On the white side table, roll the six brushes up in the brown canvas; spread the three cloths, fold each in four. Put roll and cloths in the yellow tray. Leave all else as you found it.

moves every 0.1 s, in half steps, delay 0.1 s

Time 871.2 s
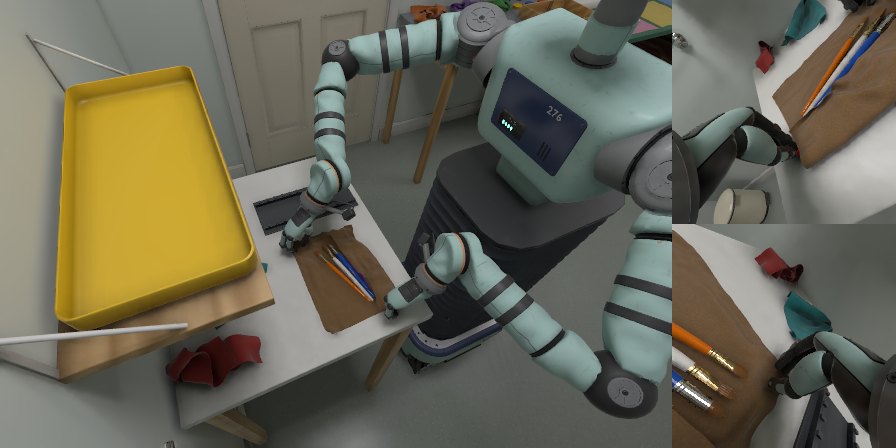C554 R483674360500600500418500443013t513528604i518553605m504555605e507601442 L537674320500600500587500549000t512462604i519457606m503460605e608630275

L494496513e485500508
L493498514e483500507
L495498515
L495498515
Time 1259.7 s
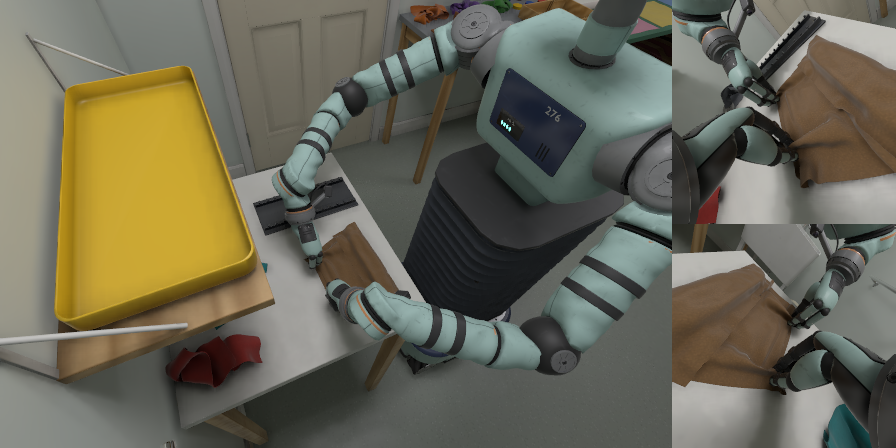C554 R493674349501600500530500404000t512532606i518545606m503541606e513620436 L508674321500600500563500423000t513467606i518452605m503460606e592638291

Rt501509497i500495498m500496498 Lt501483493i499512496m501508496
R501504503t501516495i499492497m500495497
Rt502522493i498490496m501494496 L502500501
Ri498489495
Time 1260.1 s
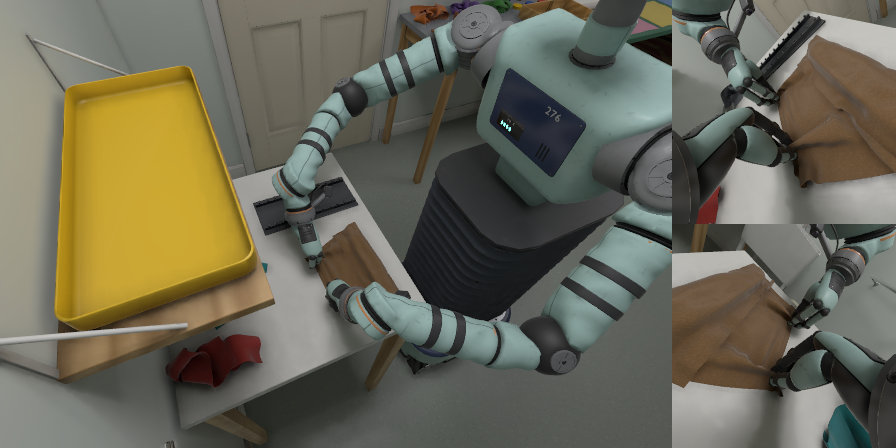C554 R493674349501600500530500405000t513532606i518543606m503539606e513620436 L508674322500600500563500423000t513466605i517454605m502462606e592638291

Rt502520492 Lm502505497
hold
hold
hold
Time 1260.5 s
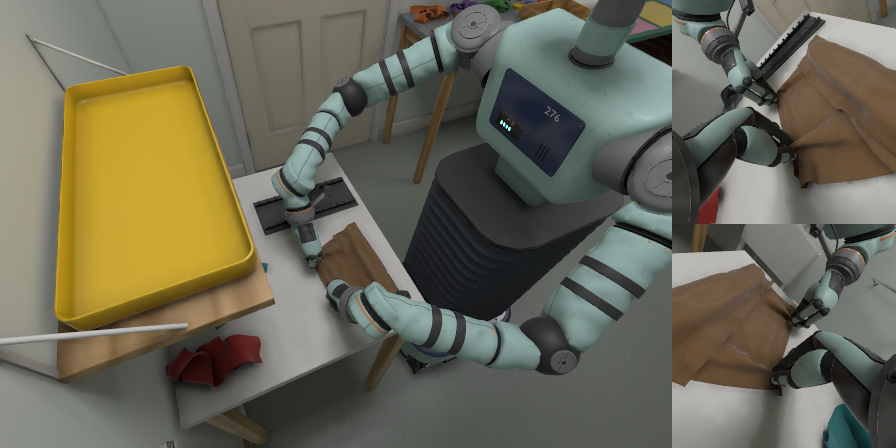C554 R492674349501600500530500404000t513534606i516544606m504540606e513620436 L508674322500600500563500423000t513466605i518454605m504461606e592638290

R502502501 L502498501
R504498502 L502496501
R505494503 L502492501
R505490503 L504488502
R504486504 L505486503
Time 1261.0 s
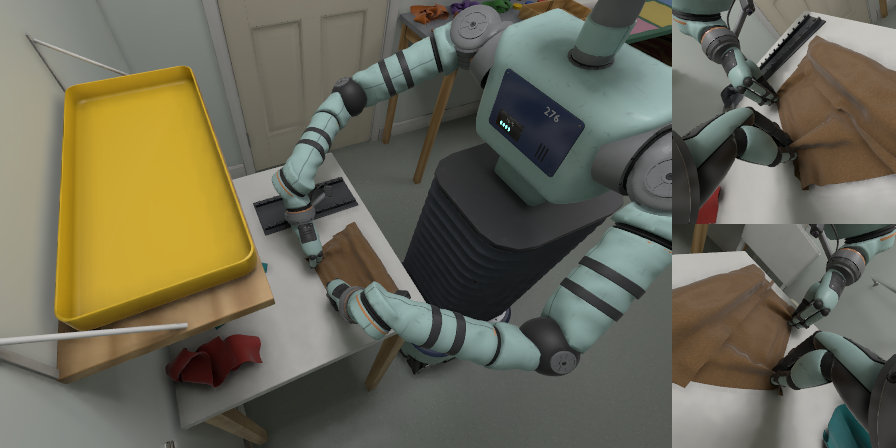C554 R493673349501600500530500404000t513533605i516544606m505540606e513620436 L508673322500600500563500423000t513466605i518454606m504461606e592638290

R507484504499500502500 L505486503
R507484504 L505484503
R507484504 L505484503
R506482505 L507484504
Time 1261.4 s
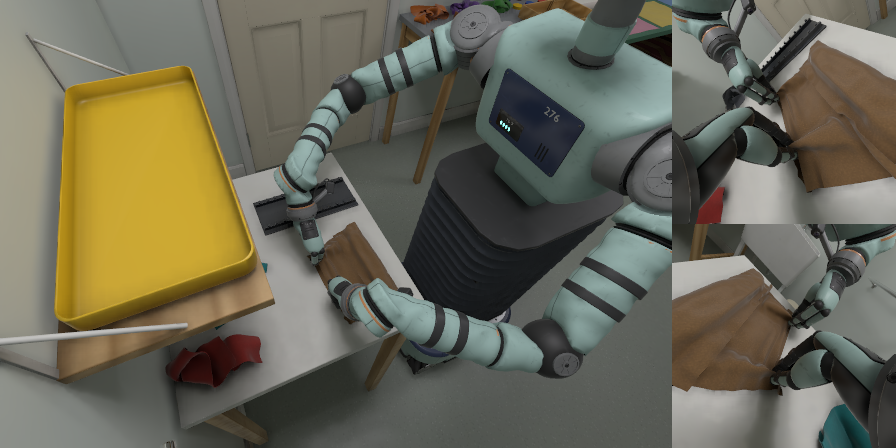C554 R494671350500600500530500404000t513533605i516544606m505540606e512619438 L509671322500600500563500423000t513466605i518454606m504461606e593637289

R508482506 L509482504
R511480505 L509480504501500498500
R513478506500502500500 L511480505
R512478508500504500500 L514480507
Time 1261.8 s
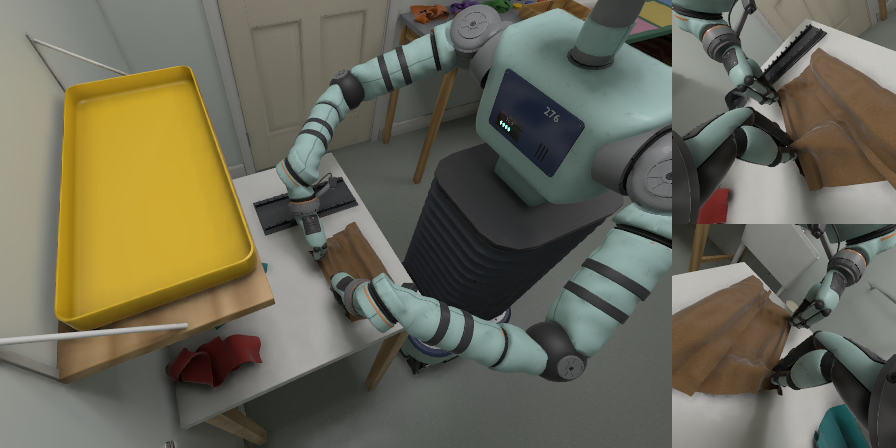C554 R495667351500600500530500404000t513533605i516544606m505540606e512618440 L510667323500600500564500423000t513466605i518454606m504461606e593636288

R514478507 L514480507
R516480508501502498500 L514480507
R518480509501504498500 L514482507500502500500
R518480509 L518484509
